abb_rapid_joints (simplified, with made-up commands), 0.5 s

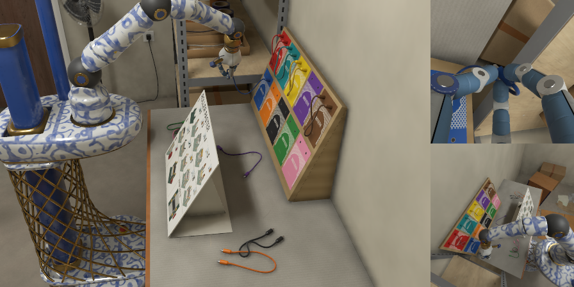R joints 6 44 29 81 6 53 -82, 584 217 183, -3 42 -91, -4 91 42, 9, tips 0 -14 147, 11 4 149, -11 5 149. Torso joints 584. Base. Camera 331 -1384 963, 10 81 -57, 99 -13 -1
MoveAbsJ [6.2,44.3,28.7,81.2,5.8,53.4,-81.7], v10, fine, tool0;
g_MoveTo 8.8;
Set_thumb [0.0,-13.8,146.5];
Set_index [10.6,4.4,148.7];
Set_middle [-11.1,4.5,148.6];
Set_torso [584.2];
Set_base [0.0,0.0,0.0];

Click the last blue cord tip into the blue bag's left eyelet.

MoveAbsJ [14.9,46.0,39.5,84.4,-0.1,39.6,-114.0], v100, fine, tool0;
g_MoveTo 0.3;
Set_thumb [0.0,-14.6,146.8];
Set_index [-1.0,2.2,143.8];
Set_middle [0.9,2.8,143.4];
